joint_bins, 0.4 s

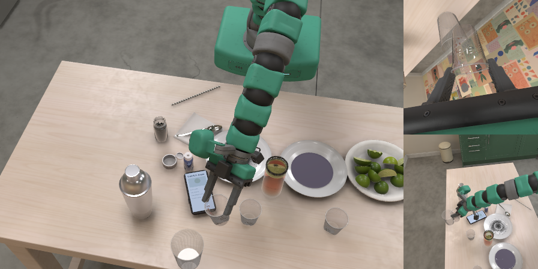R joints 17 13 -15 19 10 7 36, 791 -63 1163, 67 -21 -71, 46 87 17, 57. Torso joints 425. Camera 1307 2 2153, -58 -12 -80, -19 98 0

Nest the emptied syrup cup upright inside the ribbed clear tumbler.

133 141 146 117 100 128 64 129 128
